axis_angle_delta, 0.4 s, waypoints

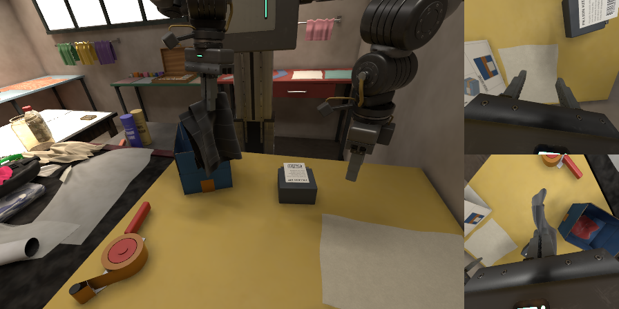R 487 -28 1188, 14 -9 -99, -49 -87 1, 3. L 516 309 1051, -1 0 -100, -91 41 1, 60. Base. Camera 957 141 1366, -81 -22 -54, -20 98 -8

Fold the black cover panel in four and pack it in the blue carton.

right position: -0.2 -0.1 0.1; rotation: 0.00 -0.02 1.00 1.7; gripper: 0.1
left position: 0.0 0.0 0.1
base: 0.0 0.0 0.0
